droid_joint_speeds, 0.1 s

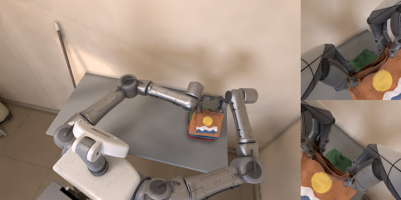R joints 69 62 -45 85 95 -84 7, 704 -314 201, -30 5 -95, 80 56 -23, 1, tips 16 38 135, 25 54 136, 2 56 137, -11 50 131. L joints 97 13 -71 79 69 -86 104, 659 -210 201, -18 -26 -95, -95 -21 24, 1, tips 16 -38 136, 26 -56 136, 1 -56 137, -11 -46 129. Torso joints 690. Base. Camera -44 -275 1104, 54 31 -79, 51 -86 1

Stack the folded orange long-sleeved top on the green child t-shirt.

[0.15, -0.23, -0.15, -0.36, -0.08, -0.16, 0.00, 1.00, 0.000, 0.000, 0.000, 0.000, 0.000, 0.000, 0.000, 0.000, 0.000, 0.000, 0.000, 0.000, -0.06, -0.03, 0.05, -0.24, 0.11, 0.06, -0.22, 1.00, 0.000, 0.000, 0.000, 0.000, 0.000, 0.000, 0.000, 0.000, 0.000, 0.000, 0.000, 0.000, 0.000, 0.000, 0.000, 0.00]
